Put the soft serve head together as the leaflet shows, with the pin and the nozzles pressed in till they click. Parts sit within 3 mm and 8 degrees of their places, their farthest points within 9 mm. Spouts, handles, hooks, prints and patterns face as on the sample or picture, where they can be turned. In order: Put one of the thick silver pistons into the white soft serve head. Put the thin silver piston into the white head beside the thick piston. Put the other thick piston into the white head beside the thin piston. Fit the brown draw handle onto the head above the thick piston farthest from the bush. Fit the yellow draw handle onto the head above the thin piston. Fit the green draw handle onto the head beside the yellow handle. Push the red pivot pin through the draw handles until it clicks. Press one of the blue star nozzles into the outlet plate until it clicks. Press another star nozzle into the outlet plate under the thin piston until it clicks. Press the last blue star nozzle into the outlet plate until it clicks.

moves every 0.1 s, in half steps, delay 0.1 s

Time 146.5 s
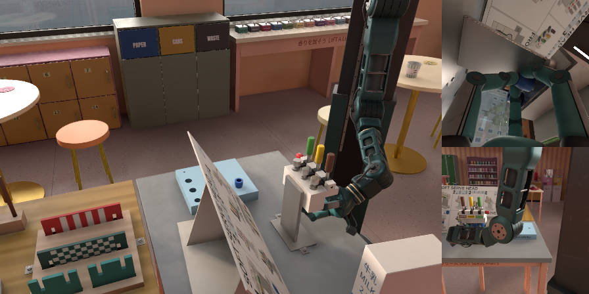C531 R556662437403496476503400504010t500496645i515509650m484510651e623625514

R498494499i477490487m523490486
Ri477491487m523490487
R497490501i477491487m523490487
R497486501i477491487m523490487
R497484501i477491487m523490487
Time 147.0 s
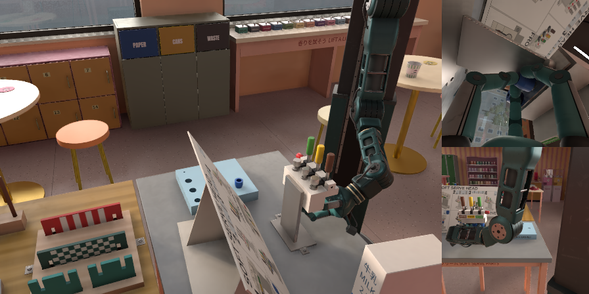C531 R556662437403497476503400504010t500496645i516509650m484509651e623625514

R497482501i477491487m522491487
Ri477490487m522491488
Rm521488487
Rt500501499i479488487
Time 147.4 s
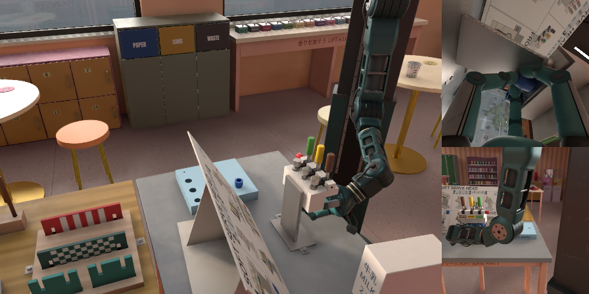C531 R556661437403497476502400504010t500496645i516509651m484509651e623625514

Rm520488487
hold
R497484501
R497482501t500502499i478487486m521488487
R496480500
R496478500
